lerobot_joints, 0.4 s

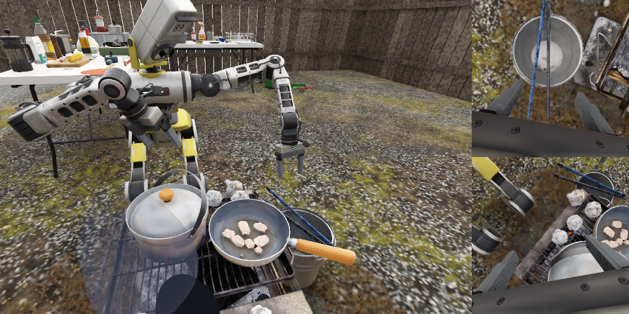R joints 86 19 -65 95 -75 94 -65, 388 25 707, -19 39 -90, 61 76 20, 110. L joints 16 106 -47 110 87 -43 25, 341 503 502, 25 5 -97, 18 -98 -1, 85. Torso joints 38. Camera 1052 80 1031, -83 22 -50, 25 97 2
{"right_j1.pos": 85.6, "right_j2.pos": 19.2, "right_j3.pos": -64.6, "right_j4.pos": 94.7, "right_j5.pos": -75.3, "right_j6.pos": 94.3, "right_j7.pos": -65.3, "right_grip.pos": 100, "left_j1.pos": 15.9, "left_j2.pos": 105.6, "left_j3.pos": -46.6, "left_j4.pos": 109.6, "left_j5.pos": 87.4, "left_j6.pos": -43.3, "left_j7.pos": 24.8, "left_grip.pos": 77, "t1.pos": 38.1}

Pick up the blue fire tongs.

{"right_j1.pos": 83.2, "right_j2.pos": 17.6, "right_j3.pos": -62.8, "right_j4.pos": 81.2, "right_j5.pos": -75.1, "right_j6.pos": 88.9, "right_j7.pos": -63.2, "right_grip.pos": 100, "left_j1.pos": 13.9, "left_j2.pos": 91.2, "left_j3.pos": -45.1, "left_j4.pos": 97.1, "left_j5.pos": 75.9, "left_j6.pos": -40.8, "left_j7.pos": 27.8, "left_grip.pos": 77, "t1.pos": 38.1}
